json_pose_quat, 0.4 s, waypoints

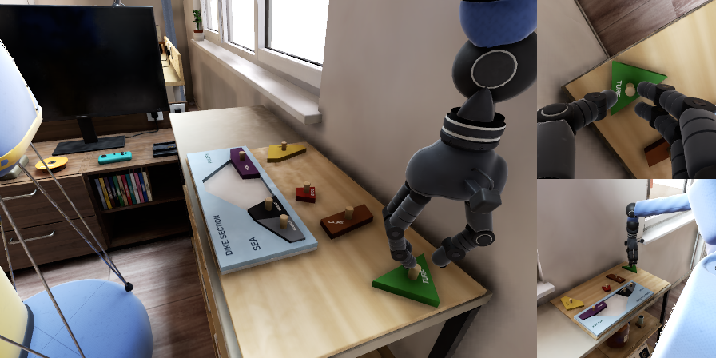R 732 -610 76, -1 0 -100, -80 60 0, 24, tips 0 -24 177, 15 23 178, -15 23 178. Camera 379 -801 388, 38 78 -50, 90 -43 1
{"arm": {"position": [0.732, -0.610, 0.076], "rotation": [0.003, 0.445, -0.895, 0.000], "gripper": 0.024, "thumb": [0.000, -0.024, 0.177], "index": [0.015, 0.023, 0.178], "middle": [-0.015, 0.023, 0.178]}}

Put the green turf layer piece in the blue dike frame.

{"arm": {"position": [0.731, -0.609, 0.052], "rotation": [0.002, 0.445, -0.895, 0.000], "gripper": 0.025}}
